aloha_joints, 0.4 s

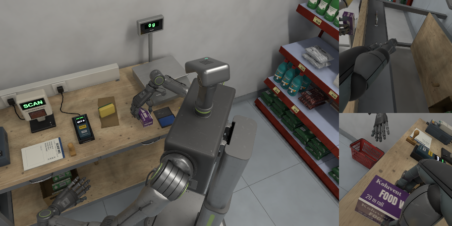R joints 4 33 131 62 -94 -13, 427 -271 977, -10 9 -99, 64 77 0, 54, tips 19 18 148, 24 89 149, 4 89 149, -15 88 144, -33 88 130. L joints 23 21 57 81 -83 -149, 640 262 779, 54 -43 -72, 53 84 -10, 36, tips 66 -123 89, 32 -171 115, 5 -183 121, -21 -173 116, -47 -146 102. Torso joints 851. Camera -30 691 2230, 19 -63 -76, -94 -35 5
[0.404, 0.368, 0.995, 1.406, -1.453, -2.601, 0.31, 0.066, -0.123, 0.089, 0.032, -0.171, 0.115, 0.005, -0.183, 0.121, -0.021, -0.173, 0.116, -0.047, -0.146, 0.102, 0.071, 0.570, 2.289, 1.079, -1.634, -0.231, 0.47, 0.019, 0.018, 0.148, 0.024, 0.089, 0.149, 0.004, 0.089, 0.149, -0.015, 0.088, 0.144, -0.033, 0.088, 0.130, 0.851]

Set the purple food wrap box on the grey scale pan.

[0.403, 0.368, 0.998, 1.406, -1.453, -2.600, 0.31, 0.066, -0.123, 0.090, 0.032, -0.171, 0.115, 0.005, -0.183, 0.121, -0.021, -0.173, 0.116, -0.047, -0.146, 0.102, 0.130, 0.939, 2.213, 1.395, -1.448, -0.167, 0.34, 0.019, 0.038, 0.145, 0.024, 0.076, 0.147, 0.004, 0.084, 0.148, -0.015, 0.085, 0.144, -0.033, 0.087, 0.130, 0.851]
